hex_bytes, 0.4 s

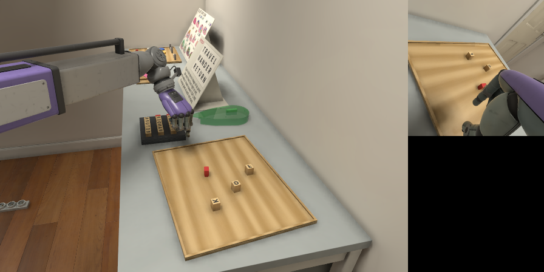R -63 469 782, -2 100 2, 73 3 -69, 14, tips 15 24 122, 15 70 123, 6 36 87, -9 31 79, -18 32 70. Base. Camera 1385, 1 53 85, 100 -1 0

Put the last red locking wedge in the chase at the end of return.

734CE09317CC80FD09DA5800800800800800800800800800800800800800800800800800800
